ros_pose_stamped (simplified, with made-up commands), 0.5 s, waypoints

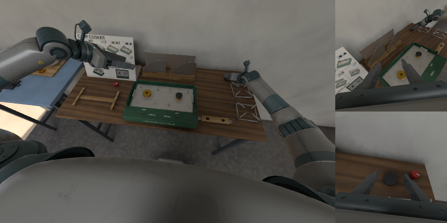R 862 -387 59, 77 1 -64, 1 -100 0, 85. L 575 271 324, 59 -50 -64, -64 -77 0, 69. Base. Head 8 60. Camera 121 10 691, 49 7 -87, 14 -99 0
right_pose: {position: {x: 0.8620, y: -0.3871, z: 0.0594}, orientation: {x: -0.905, y: -0.007, z: -0.425, w: 0.003}}
right_gripper: {position: 0.0846}
left_pose: {position: {x: 0.5753, y: 0.2709, z: 0.3242}, orientation: {x: 0.851, y: -0.308, z: 0.399, w: 0.147}}
left_gripper: {position: 0.0688}
base: {forward: 0.0000, left: 0.0000, turn_left: 0.000}
head: {pan: 0.136, tilt: 1.047}

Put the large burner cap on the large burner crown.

right_pose: {position: {x: 0.8771, y: -0.3878, z: 0.0242}, orientation: {x: -0.907, y: -0.005, z: -0.422, w: 0.001}}
